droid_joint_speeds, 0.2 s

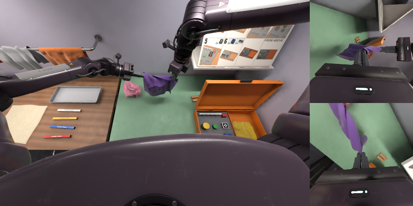R joints 126 34 -126 107 -63 22 113, 483 -147 292, 4 6 -100, 74 -67 -1, 2. L joints 85 45 -108 90 -13 36 136, 549 16 255, 4 -91 -42, -30 -41 86, 2. Torso joints 800. Base. Head -6 62. Camera 121 -6 712, 47 -5 -88, -10 -99 0

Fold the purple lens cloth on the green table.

[0.03, 0.11, -0.08, 0.07, 0.07, -0.05, -0.30, 0.96, 0.34, -0.26, -0.10, -0.14, -0.44, 0.00, 0.43, 1.00, -0.003, 0.000, 0.000, 0.00, 0.00, 0.00]
